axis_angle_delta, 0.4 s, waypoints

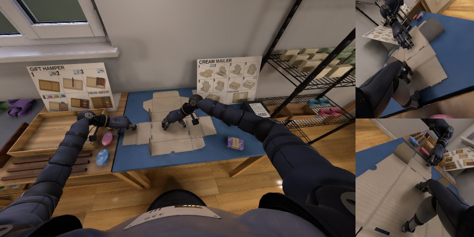R 518 -21 14, 2 3 -100, -2 100 3, 96, tips 14 -16 121, 21 106 124, 3 110 124, -13 107 122, -28 104 102. L 521 251 1, 12 -15 -98, -15 97 -16, 30, tips 16 -16 107, 16 -78 108, 6 -44 74, -10 -40 66, -22 -39 60. Base. Head -5 52. Camera 119 -5 609, 62 -5 -79, -9 -100 0

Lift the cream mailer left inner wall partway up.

right position: -0.2 -0.5 -2.1; rotation: -0.80 0.59 0.09 2.4; gripper: 9.3; thumb: 0.1 0.9 0.2; index: 0.0 0.0 0.0; middle: 0.1 -2.6 0.3; ring: 0.0 0.0 0.0; little: 0.0 0.0 0.0
left position: 0.1 -0.4 -0.6; rotation: -0.92 0.39 -0.07 0.9; gripper: 2.8; thumb: 0.1 -0.2 -0.1; index: -0.1 0.0 0.0; middle: 0.0 0.0 0.1; ring: 0.0 -0.1 0.0; little: 0.1 0.1 0.0
base: 0.0 0.0 0.0
